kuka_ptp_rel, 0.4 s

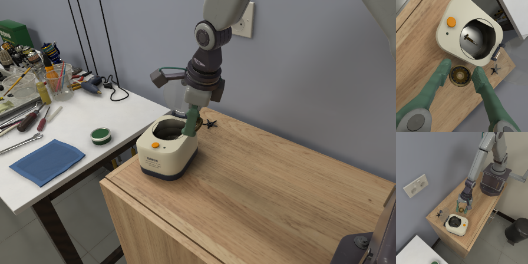R joints 6 41 112 -2 9 146, 462 -50 146, 30 -4 -95, 48 -86 18, 40. Camera 115 339 511, 51 -61 -61, -78 -63 -3

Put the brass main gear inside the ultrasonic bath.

PTP_REL {A1 -0.61, A2 9.64, A3 -26.54, A4 1.00, A5 27.18, A6 9.49}
GRIP(34.0)
